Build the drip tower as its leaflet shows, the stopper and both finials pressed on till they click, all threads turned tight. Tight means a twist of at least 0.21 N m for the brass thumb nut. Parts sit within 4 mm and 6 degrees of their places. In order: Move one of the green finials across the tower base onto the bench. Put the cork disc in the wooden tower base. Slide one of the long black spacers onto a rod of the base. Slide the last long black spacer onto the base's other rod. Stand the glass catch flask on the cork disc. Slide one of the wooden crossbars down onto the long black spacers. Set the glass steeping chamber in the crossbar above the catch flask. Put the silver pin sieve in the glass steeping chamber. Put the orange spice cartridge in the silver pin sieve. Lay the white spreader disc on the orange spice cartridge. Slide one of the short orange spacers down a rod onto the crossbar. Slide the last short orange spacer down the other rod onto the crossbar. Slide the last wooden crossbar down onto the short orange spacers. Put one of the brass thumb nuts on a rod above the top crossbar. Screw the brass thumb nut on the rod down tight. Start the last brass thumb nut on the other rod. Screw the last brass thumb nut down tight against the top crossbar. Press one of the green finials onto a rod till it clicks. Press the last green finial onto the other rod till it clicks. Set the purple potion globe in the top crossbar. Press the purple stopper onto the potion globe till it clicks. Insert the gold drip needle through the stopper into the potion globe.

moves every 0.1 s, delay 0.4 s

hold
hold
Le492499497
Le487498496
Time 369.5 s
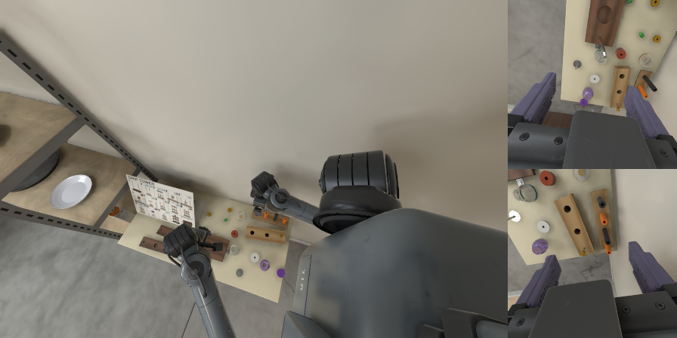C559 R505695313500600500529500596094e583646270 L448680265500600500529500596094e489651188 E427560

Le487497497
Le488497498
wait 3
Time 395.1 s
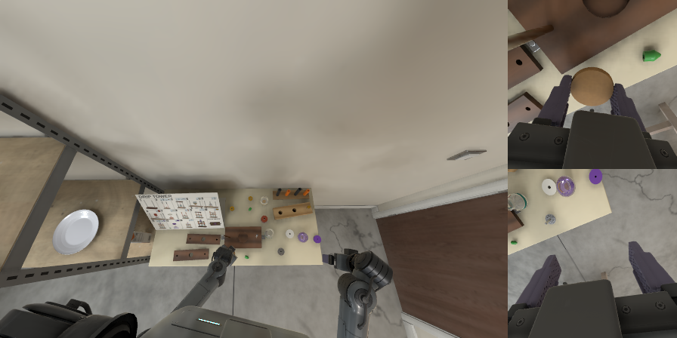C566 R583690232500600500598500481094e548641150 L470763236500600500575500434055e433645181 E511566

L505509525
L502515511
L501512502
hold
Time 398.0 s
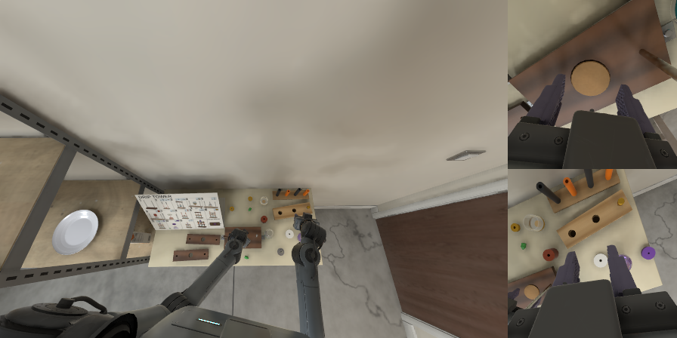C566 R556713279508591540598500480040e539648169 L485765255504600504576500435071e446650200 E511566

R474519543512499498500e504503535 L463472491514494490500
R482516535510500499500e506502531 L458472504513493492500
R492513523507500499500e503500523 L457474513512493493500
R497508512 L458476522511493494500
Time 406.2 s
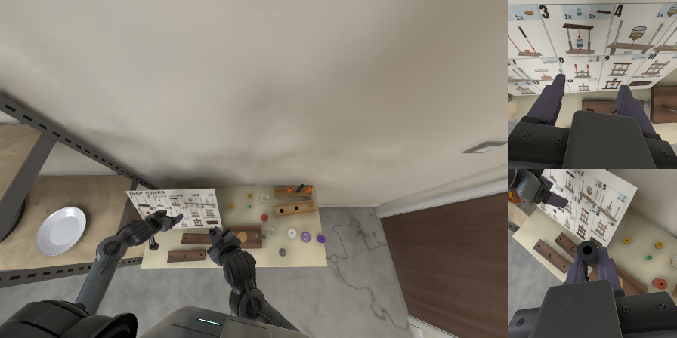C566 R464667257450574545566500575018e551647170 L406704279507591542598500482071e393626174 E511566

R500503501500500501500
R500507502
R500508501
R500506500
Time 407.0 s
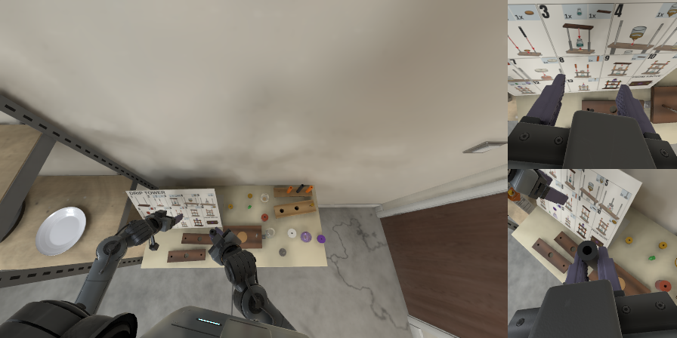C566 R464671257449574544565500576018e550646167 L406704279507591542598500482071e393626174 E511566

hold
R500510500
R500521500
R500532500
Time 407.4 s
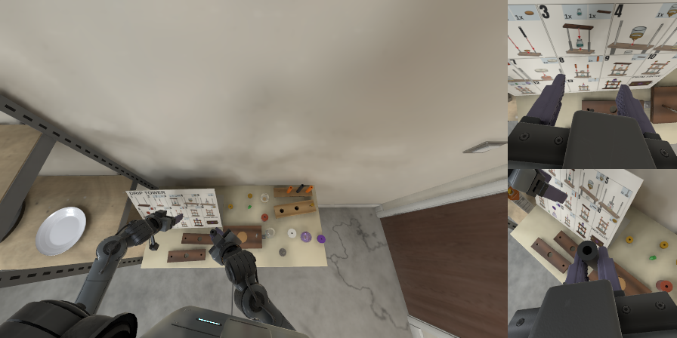C566 R464672257449574544565500576018e550646166 L406704279507591542598500482071e393626174 E511566

R500541500
R500547500e496499496
R499549501
R499548501
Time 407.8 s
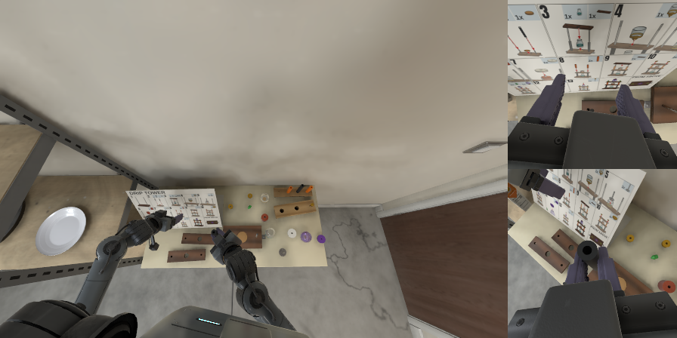C566 R464680257449574544565500576018e550645164 L406704278507591542598500482071e393626174 E511566

R498548502
R498548502499500500500
R498547502
R498545502
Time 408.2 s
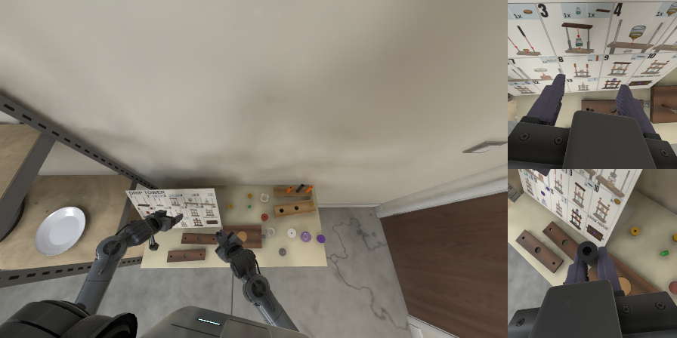C566 R464698257448573545565500576017e549644163 L406704278507591541598500482071e393626174 E511566

R498543502
R498533502
R498521502
R498513501
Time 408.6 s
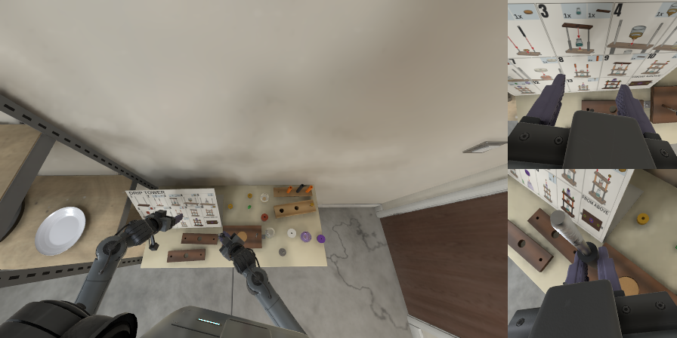C566 R464722257448573544565501576017e547646170 L406704278507591542598500482071e393626174 E511566

R498509501
hold
hold
hold
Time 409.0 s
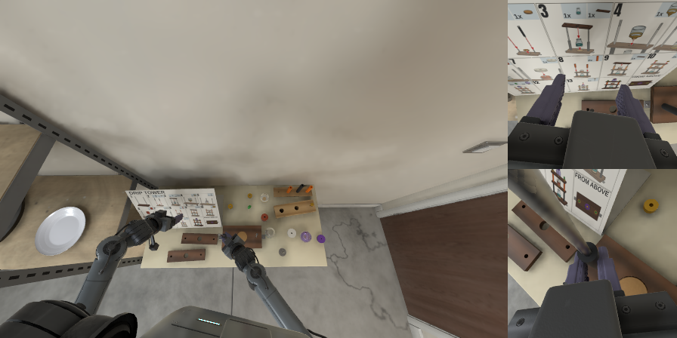C566 R464733257448573544565501576017e545647175 L406704278507591542598500482071e393626174 E511566

R498500502500500500515
hold
hold
hold
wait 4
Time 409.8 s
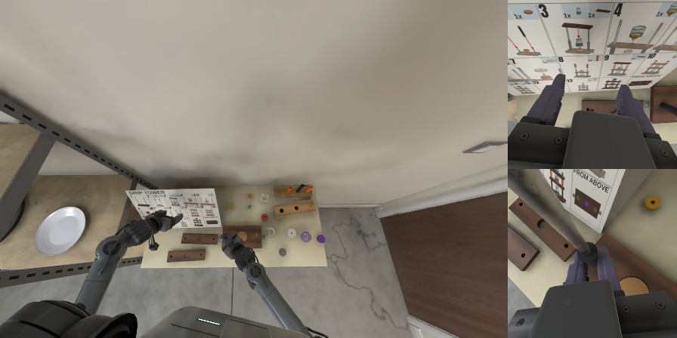C566 R464734257448573544565501576019e545647175 L406704278507591541598500482071e393626174 E511566

R504495497
R509487491
R515480486499500500507
R518476485500501500500
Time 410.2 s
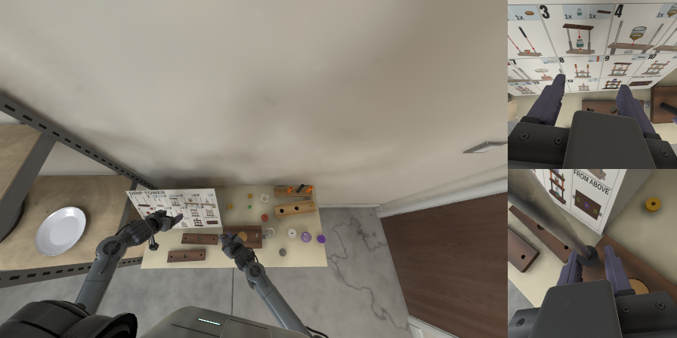C566 R464734257448573544565501576032e545647176 L406704279507591542598500482071e393626174 E511566

R525477483501503500500
R534481479501506500500
R543485480501508501500
R548490484501509501500
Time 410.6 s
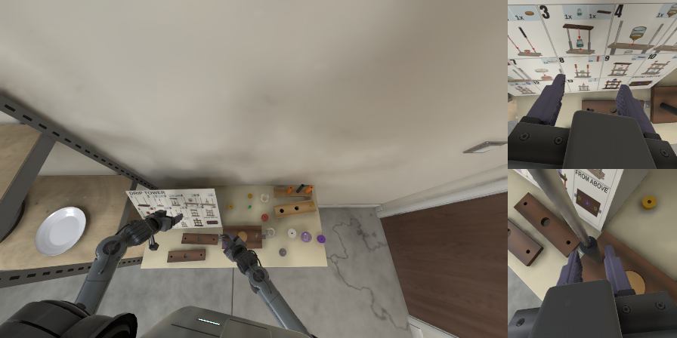C566 R467729254448574544565501576032e549647170 L406704278507591541598500482071e393626174 E511566

R551495492501509501500
R552498499502509501500e523487482
R552499508502509501500
R550501514501509501500
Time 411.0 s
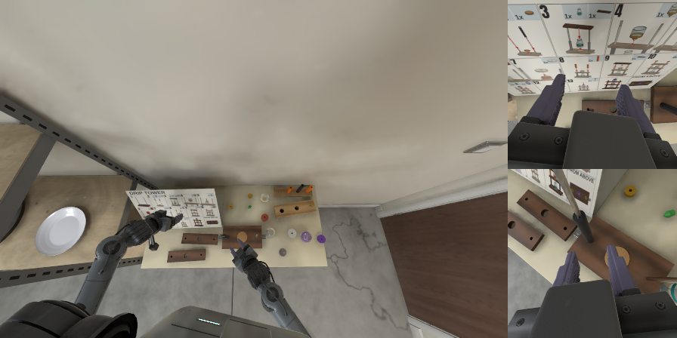C566 R484720245452573549572501569039e563640152 L406704278507591541598500482071e393626174 E511566

R548502523501509501500
R545502528501509501500
R543502532502509500500
R541502536502509500500
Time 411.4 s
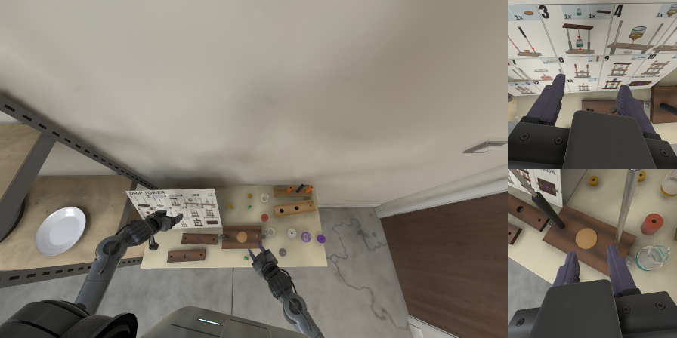C566 R504719245458571556580501560039e571636147 L406704278507591541598500482071e393626174 E511566

R538502538501509501500
R537502539501509501500
R536502540501509500500
R534502540501509500500
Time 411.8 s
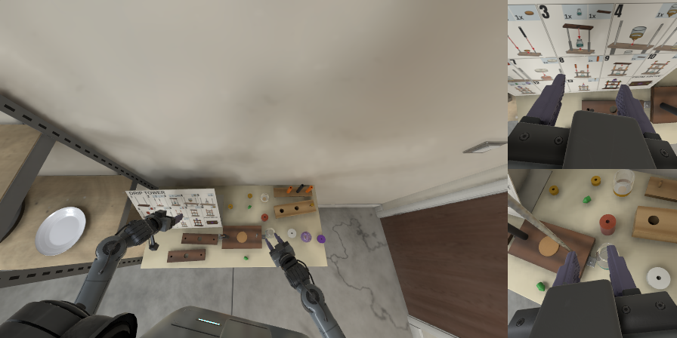C566 R524719257465570563588500548039e577636151 L406704279507591542598500482071e393626174 E511566

R534502541502509500500
R534503541502509500500
R534504541501509500500
R533504541501509500500
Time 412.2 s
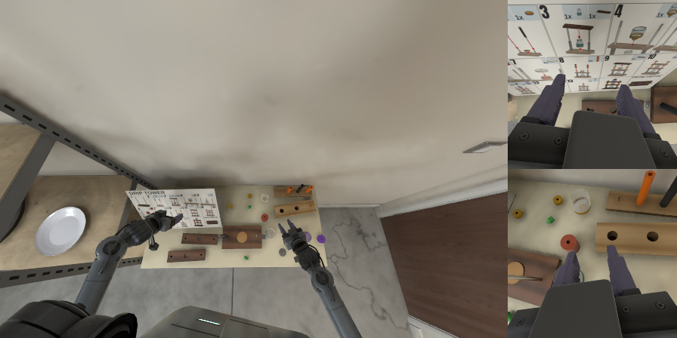C566 R541720274473568568593501536039e579640160 L406704279507591542598500482071e393626174 E511566

R533506541501509500500
R532509540501509500500
R525511535501508500500
R515511525501506500500
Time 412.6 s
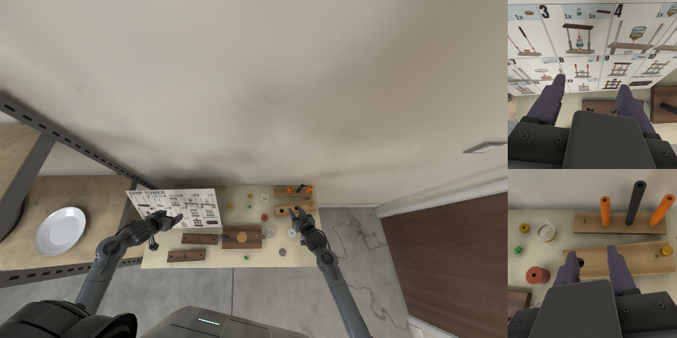C566 R555722292482566573597500523039e578645172 L406704279507591542598500482071e393626174 E511566

R506509514
R502504505
hold
hold
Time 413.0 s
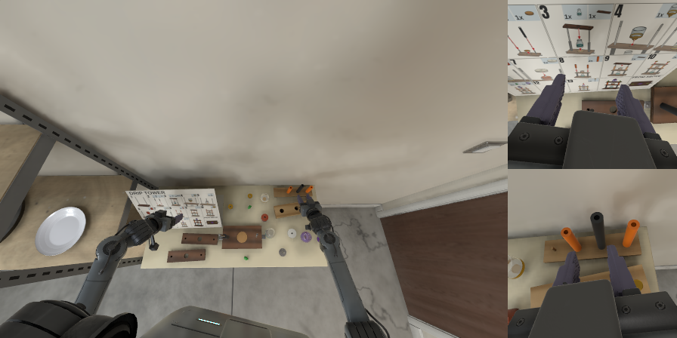C566 R569725310492565576599500510039e576647188 L406704279507591542598500482071e393626174 E511566

hold
R499507508500501500500
R499514516
R498517521
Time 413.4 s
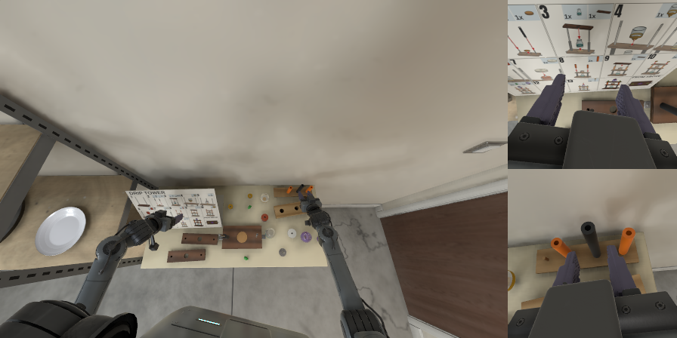C566 R570728313494564576600500508039e575647193 L406704279507591542598500482071e393626174 E511566

R499517520500500499500
R499513516
R498508511
R500505505500500500500
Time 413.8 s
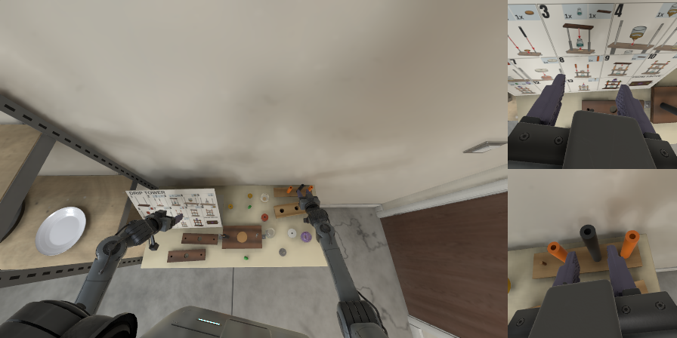C566 R570731318494564576600501507039e574648198 L406704279507591542598500482071e393626174 E511566

hold
hold
R500500500500500500460
R500500500
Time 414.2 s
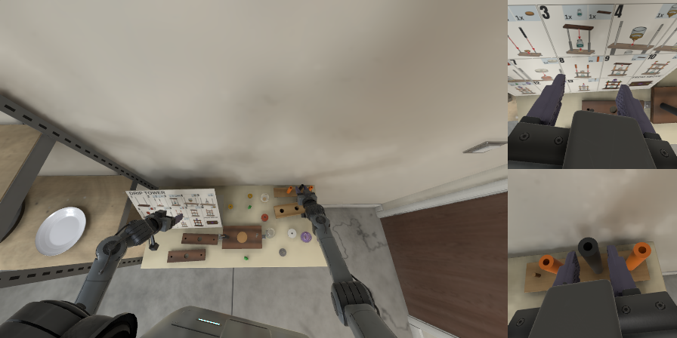C566 R569737324495564576600500507039e571646210 L406704279507591542598500482071e393626174 E511566

hold
hold
hold
hold
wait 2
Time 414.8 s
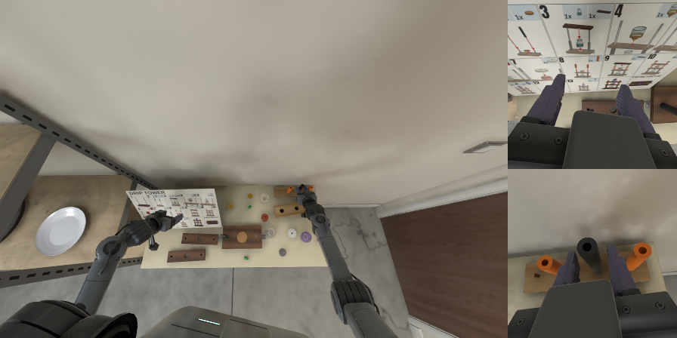C566 R569737324495564577600500507039e571646211 L406704279507591542598500482071e393626174 E511566

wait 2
R500489500
R499478499
R497472495
R492469491
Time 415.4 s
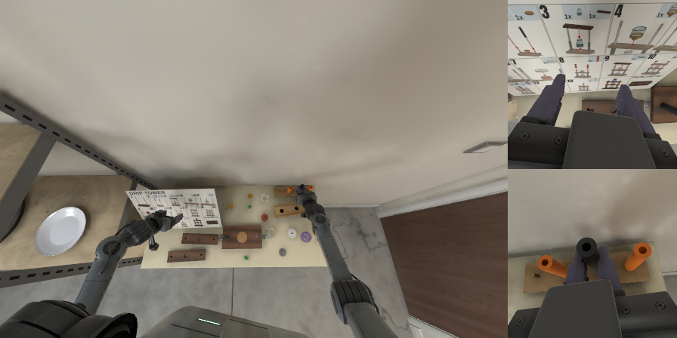C566 R569737324495564577600500507019e571646211 L406704279507591542598500482071e393626174 E511566

R482467483
R474466475
R470468470
R469469470
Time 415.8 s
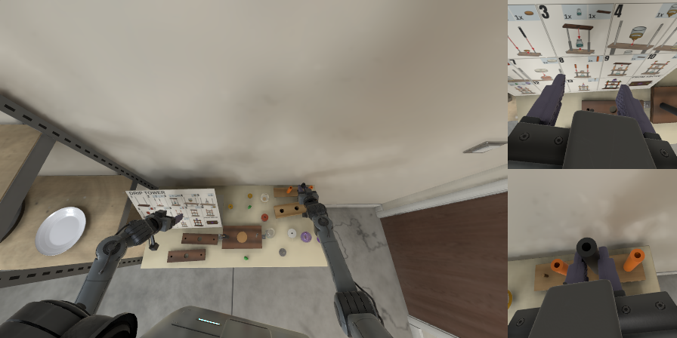C566 R568725322495564576600500507019e573648200 L406704279507591542598500482071e393626174 E511566

R469470470
R469470470
R468470469
R469470470
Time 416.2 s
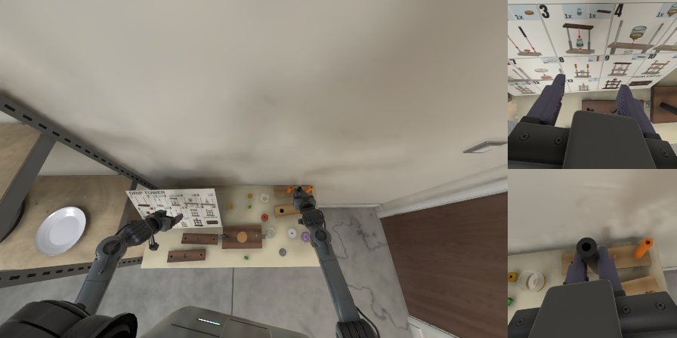C566 R557713311495564576600500507019e571648187 L406704279507591541598500482071e393626174 E511566

R469470470
R469470470
R469470469
R469470469
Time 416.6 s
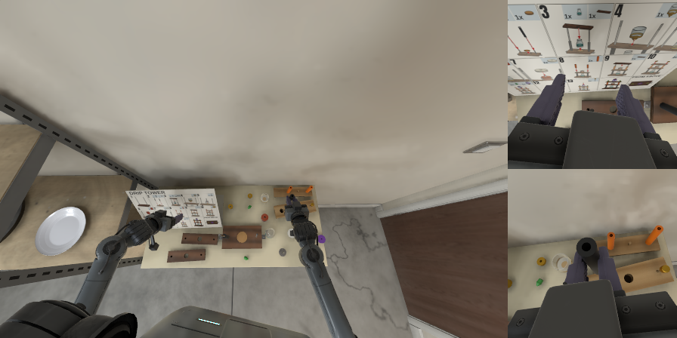C566 R542697296495564576600500507019e566646168 L406704279507591541598500482071e393626174 E511566

R469470470
R469471470
R469471469
R468472468
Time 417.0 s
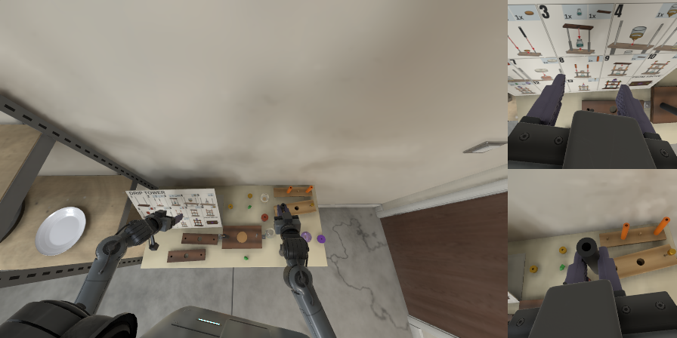C566 R528684282495564576600500507019e560642156 L406704279507591541598500482071e393626174 E511566

R469475469
R471479472
R479487479
R486497487
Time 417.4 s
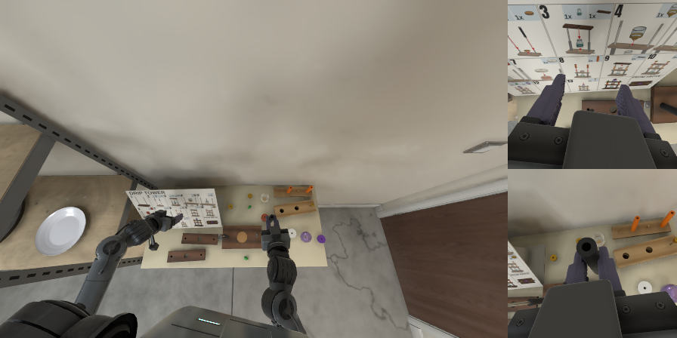C566 R515671268494564576600500507019e548636145 L406704279507591541598500482071e393626174 E511566

R493505494
R497509497
R499506499
R500502500
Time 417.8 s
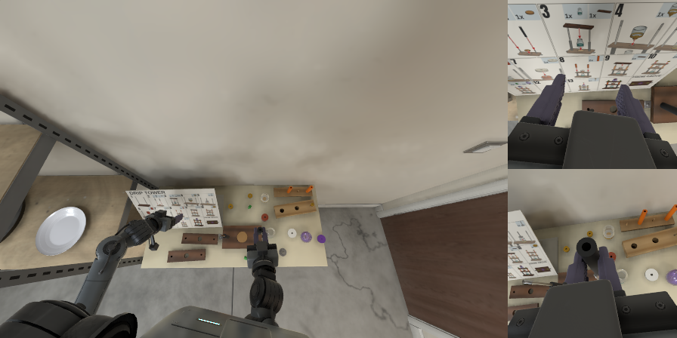C566 R506665259495564576600500507019e542630139 L406704278507591541598500482071e393626174 E511566

hold
hold
R500504500500500501500
R501508500
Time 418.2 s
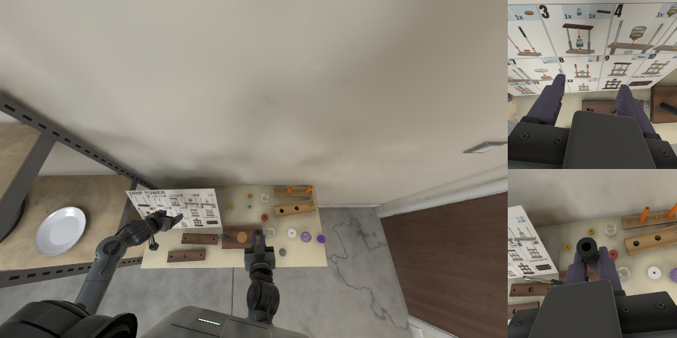C566 R505668258495564577600500507019e543629138 L406704279507591542598500482071e393626174 E511566

R501508500
R500506500
R499505500
R500504500
R500503500
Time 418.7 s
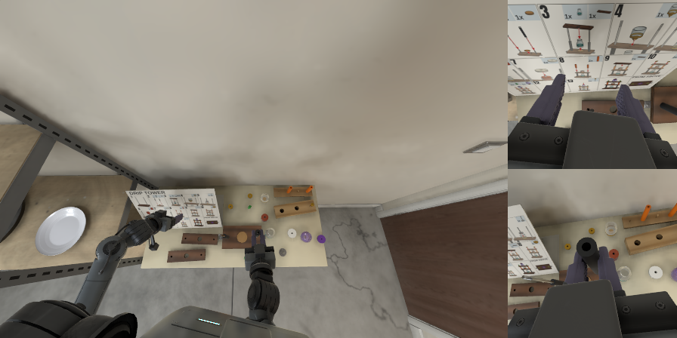C566 R505670258494564577600501507019e544630138 L406704279507591542598500482071e393626174 E511566

hold
hold
hold
R500509500
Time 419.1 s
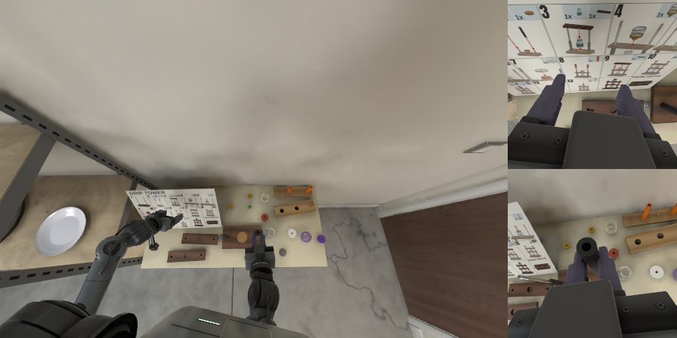C566 R505672258494564577600501507019e545630139 L406704279507591542598500482071e393626174 E511566

R500521500
R500532500
R500541500
R500546499
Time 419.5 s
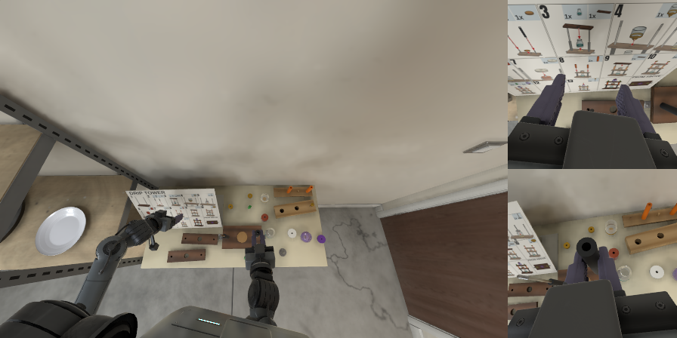C566 R505673258494564577600501507019e545630139 L406704279507591542598500482071e393626174 E511566

R500547499
R500548500500499500500
R500548500
R500547500
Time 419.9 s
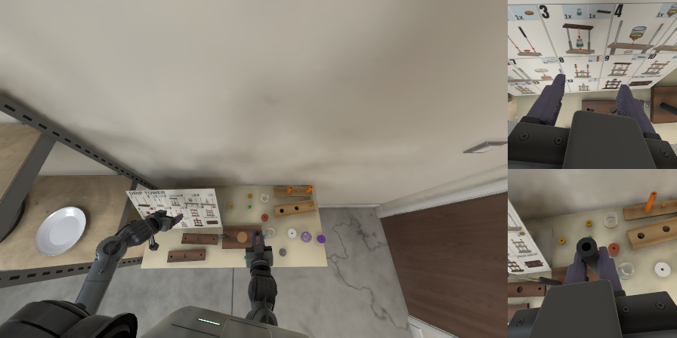C566 R505688258495564577600500507019e549633141 L406704279507591542598500482071e393626174 E511566

R499547499
R499546500
R500543499
R500532499
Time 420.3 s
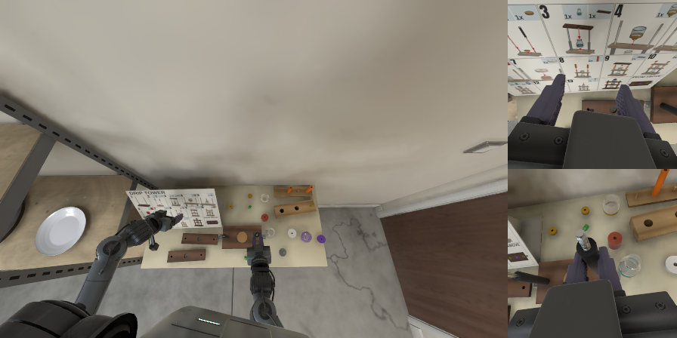C566 R505709258494564577600500508019e551637147 L406704279507591542598500482071e393626174 E511566

R500521500
R500514500
R500509500
R500505500
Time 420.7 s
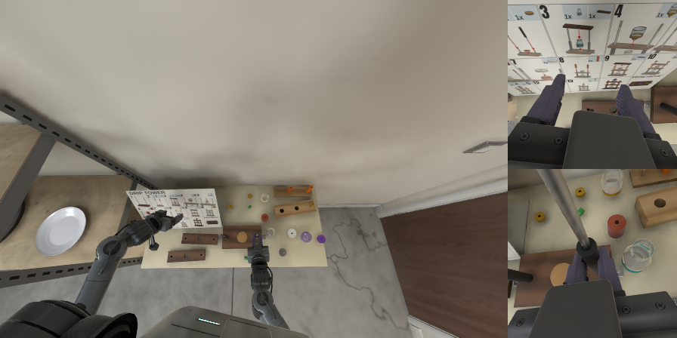C566 R505730258494564577600500508019e548642157 L406704279507591542598500482071e393626174 E511566

hold
hold
R500501499500500500514
hold
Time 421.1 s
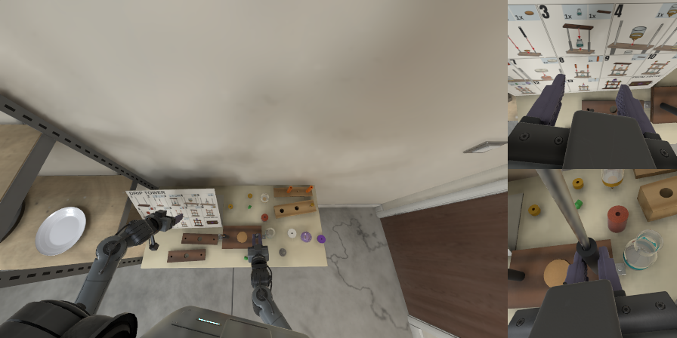C566 R505734258494564577600500508019e547643159 L406704279507591542598500482071e393626174 E511566

hold
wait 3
R500498499
R501492491
R502486483499500500523
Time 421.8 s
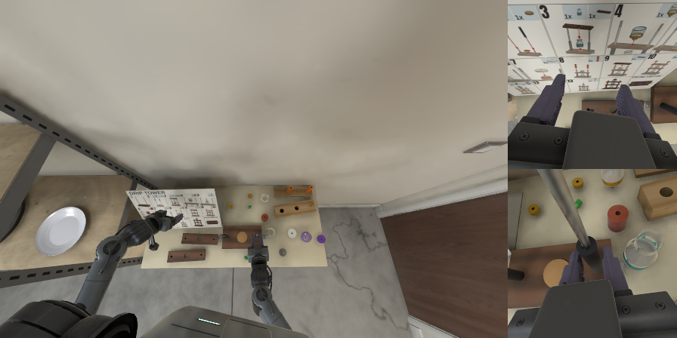C566 R505735258494564577600500508033e546643159 L406704279507591542598500482071e393626174 E511566

R505482478497500500500
R509482479494500500500
R519485485489500499500
R529489494485500498500
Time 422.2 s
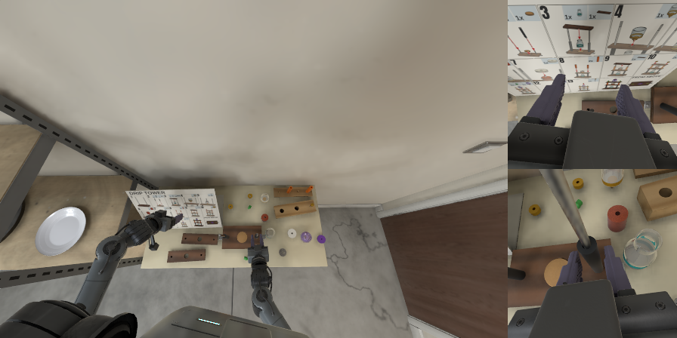C566 R505733256494564577600500508033e547642157 L406704279507591542598500482071e393626174 E511566

R532493504483500499500
R529496512483500499500
R522501520483500498500
R515505526483500499500
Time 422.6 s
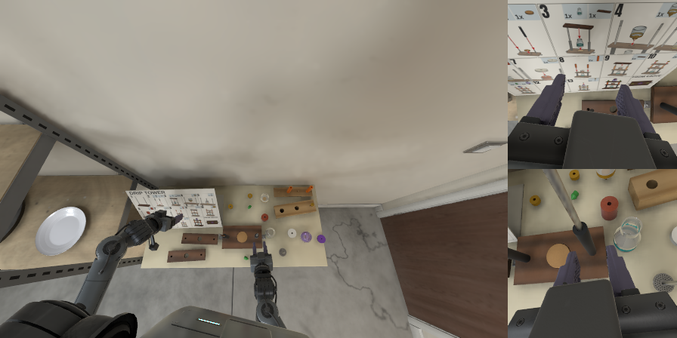C566 R511725247494574567600500508052e555637146 L406704278507591541598500482071e393626174 E511566

R508509523486501499500
R505511516489501499500
R502508507493500500500
hold
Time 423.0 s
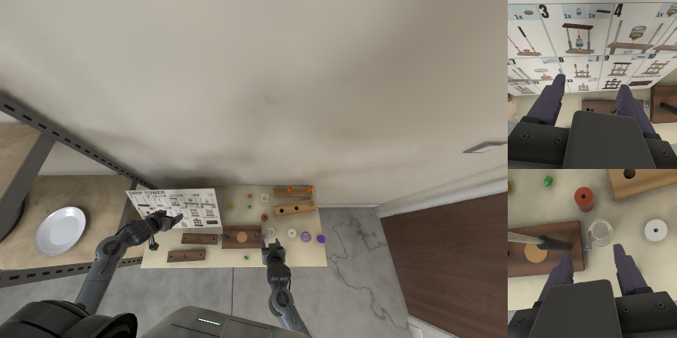C566 R522724254496588547600500508056e556641155 L406704278507591542598500482071e393626174 E511566

hold
hold
R499508503501500499500
R499517506
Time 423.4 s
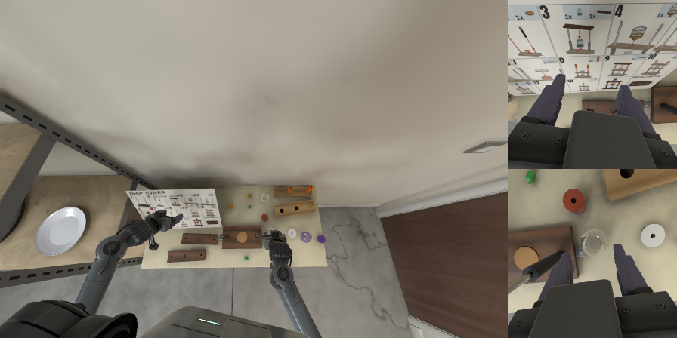C566 R524728260497594534600501507056e553644162 L406704279507591542598500482071e393626174 E511566

R499521508
R500520508
R500516506
R500511503
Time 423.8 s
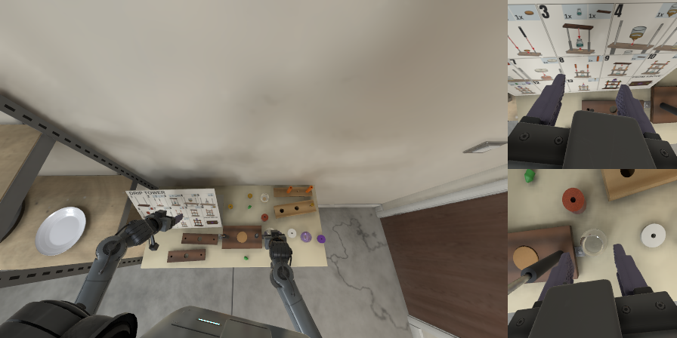C566 R524731260498594534600500507056e552645164 L406704279507591542598500482071e393626174 E511566

R499505501
hold
hold
R500500500500500500460
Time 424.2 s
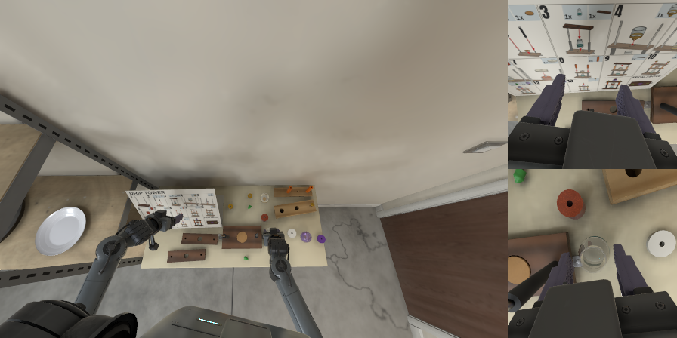C566 R524738263498594534600500507056e551646168 L406704279507591542598500482071e393626174 E511566

R500500500500500500460
R500500500500500500460
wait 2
R500500500500500500460
R500500500500500500490
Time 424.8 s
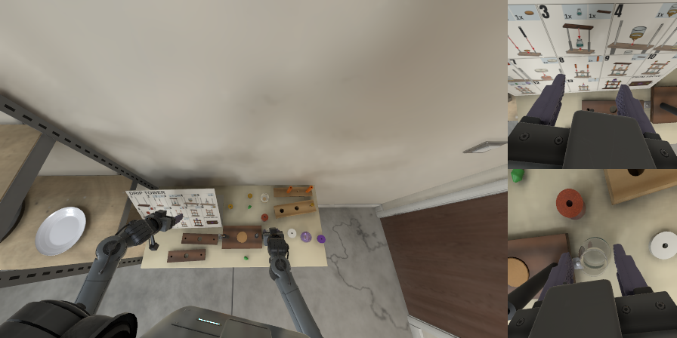C566 R524739263498594535600500507056e550646169 L406704279507591542598500482071e393626174 E511566

R500500500500500500490
R500500500500500500490
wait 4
R500490500
R500480499500499500500
R499477493500497500500
R497479485500494500500
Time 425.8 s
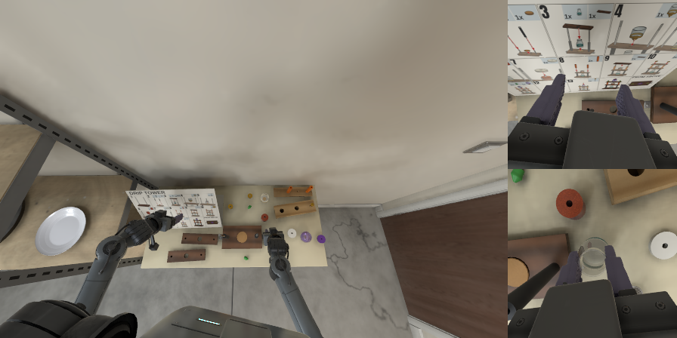C566 R524739263498594535600500507034e550646169 L406704279507591542598500482071e393626174 E511566

R490486472500492500500
R480493463500489500500
R468498464500488500500
R460499472500488500500
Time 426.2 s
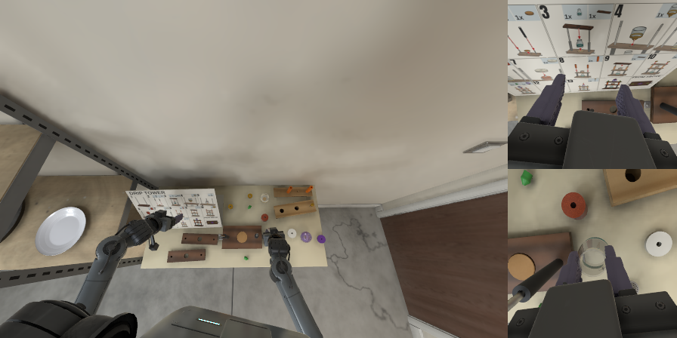C566 R523731261497594534599500510034e554645163 L406704279507591542598500482071e393626174 E511566

R454498484500488500500
R451497494500488500500
R453495508500488500500
R457494520500488500500
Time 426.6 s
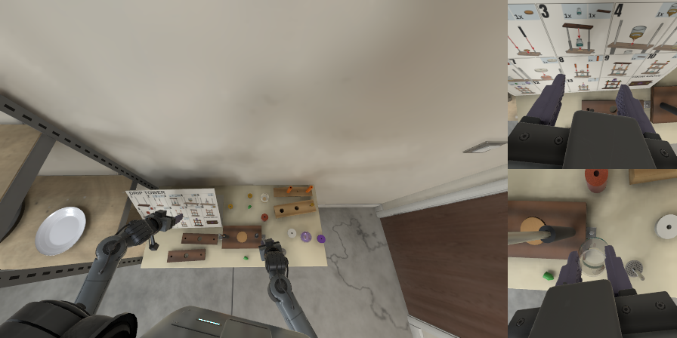C566 R515728248492594534597500524034e556642156 L406704278507591541598500482071e393626174 E511566

R467497530500488501500
R477502532500489501500
R489509522499493500500
R496513510500496500500
